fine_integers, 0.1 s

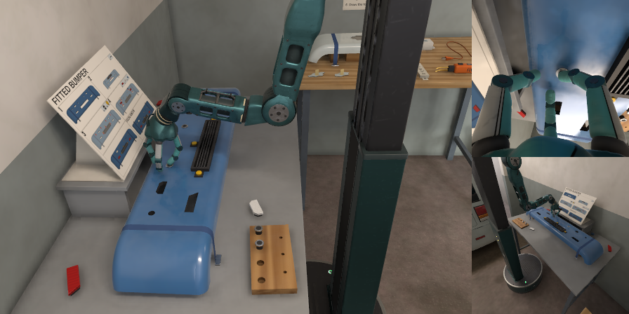R 497 -30 135, 13 7 -99, -87 48 -8, 36, tips 0 -28 152, 21 12 150, -24 14 152. Base. Camera 168 988 845, 8 -82 -56, -100 -6 -6
49747,-2995,13468,-15335,25708,-115,3610,0,-2784,15238,2068,1194,15046,-2367,1367,15204,0,0,0

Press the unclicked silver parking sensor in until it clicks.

49430,-2289,14665,-15223,25482,-398,4641,0,-2860,15235,3268,1894,15646,-2466,1451,15202,16,0,5
